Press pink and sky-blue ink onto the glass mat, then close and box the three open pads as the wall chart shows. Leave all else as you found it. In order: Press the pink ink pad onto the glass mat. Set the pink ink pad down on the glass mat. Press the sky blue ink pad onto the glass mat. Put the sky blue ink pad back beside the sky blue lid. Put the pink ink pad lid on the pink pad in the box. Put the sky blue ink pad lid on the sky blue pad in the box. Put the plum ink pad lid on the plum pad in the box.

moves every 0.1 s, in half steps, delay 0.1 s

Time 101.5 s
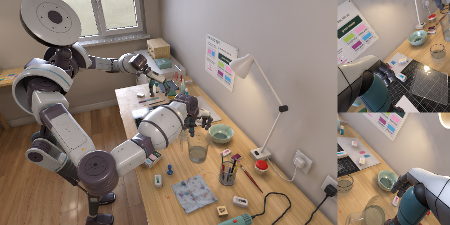C536 R533684462499600500579501561072t521512653i534605655m509605655e434640360 L473687568500600500400500502073t522489653i534396655m509396654e378668654

R609502507500508497500e558504559
R606508507500508497500e556504560
R601518506498506496500
R583548505498506496500
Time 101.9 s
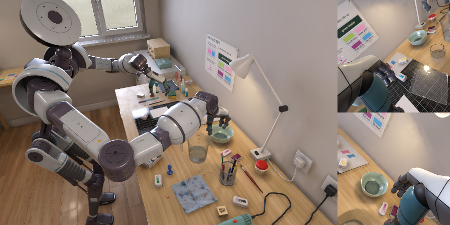C536 R555685465499600500582501557072t521512653i534605655m509605655e447641373 L473687568500600500400500502073t522489653i534396655m509396654e377668654

R562578503
R543602502500502497500
R534606500e507540532
R528608498500502497500e505538531
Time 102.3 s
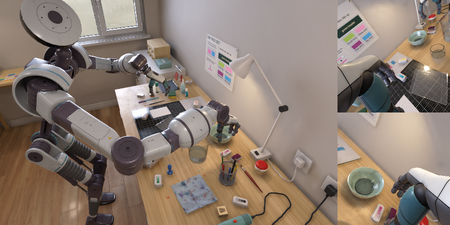C536 R568702466499600500584501555072t521512653i534605655m509605655e453647385 L473687568500600500400500502073t522489653i534396655m509396654e378668654

R526602499e505538531
R519584501
R512556501
R506526499
